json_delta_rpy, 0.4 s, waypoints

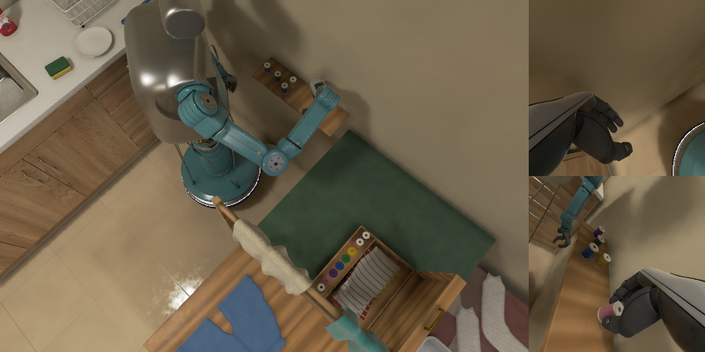R 498 -131 952, 18 8 -98, 1 100 9, 20, tips 16 28 124, 21 64 125, 4 63 126. L 163 293 512, -26 -21 -94, -72 -60 34, 30, tips 15 -24 124, 21 -69 125, 4 -69 125. Base. Camera 161 -876 2226, 4 35 -94, 97 -25 -6

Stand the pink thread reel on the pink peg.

{"right": {"position": {"x": 2.9, "y": -38.1, "z": 11.0}, "rotation": {"roll": 0.0, "pitch": 0.0, "yaw": -17.0}, "grip": 0.05, "thumb": {"thumb_x": -1.0, "thumb_y": 8.5, "thumb_z": -2.0}, "index": {"index_x": -0.1, "index_y": -3.4, "index_z": -0.8}, "middle": {"middle_x": 0.6, "middle_y": -4.4, "middle_z": -1.6}}, "left": {"position": {"x": -0.1, "y": 0.0, "z": 0.2}, "thumb": {"thumb_x": 0.1, "thumb_y": 0.2, "thumb_z": 0.0}}, "base": {"forward": -0.1, "left": -0.1, "turn_left": 0.0}}
